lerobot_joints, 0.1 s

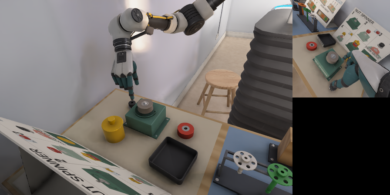R joints 26 40 80 68 -82 -35, 509 -407 120, -7 15 -99, 84 55 2, 54, tips 15 0 125, 15 93 126, 6 44 74, -10 41 65, -22 39 60. Torso joints 398. Base. Camera 861 -9 486, -57 -55 -61, -65 76 -8
{"j1.pos": 25.9, "j2.pos": 39.9, "j3.pos": 79.6, "j4.pos": 67.7, "j5.pos": -81.7, "j6.pos": -34.8, "grip.pos": 56, "thumb_x.pos": 15.1, "thumb_y.pos": 0.1, "thumb_z.pos": 124.5, "index_x.pos": 14.9, "index_y.pos": 93.4, "index_z.pos": 125.7, "middle_x.pos": 6.5, "middle_y.pos": 44.0, "middle_z.pos": 74.0, "ring_x.pos": -10.1, "ring_y.pos": 40.5, "ring_z.pos": 65.5, "little_x.pos": -21.5, "little_y.pos": 39.3, "little_z.pos": 59.7, "t1.pos": 398.2, "forward.pos": 0.0, "left.pos": 0.0, "turn_left.pos": 0.0}

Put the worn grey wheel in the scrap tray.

{"j1.pos": 26.2, "j2.pos": 37.7, "j3.pos": 81.3, "j4.pos": 66.8, "j5.pos": -80.9, "j6.pos": -23.4, "grip.pos": 56, "thumb_x.pos": 15.2, "thumb_y.pos": -0.3, "thumb_z.pos": 124.3, "index_x.pos": 14.9, "index_y.pos": 93.6, "index_z.pos": 125.6, "middle_x.pos": 6.5, "middle_y.pos": 44.1, "middle_z.pos": 73.3, "ring_x.pos": -10.2, "ring_y.pos": 40.5, "ring_z.pos": 65.6, "little_x.pos": -21.3, "little_y.pos": 39.3, "little_z.pos": 59.7, "t1.pos": 398.1, "forward.pos": 0.0, "left.pos": -0.2, "turn_left.pos": 0.0}
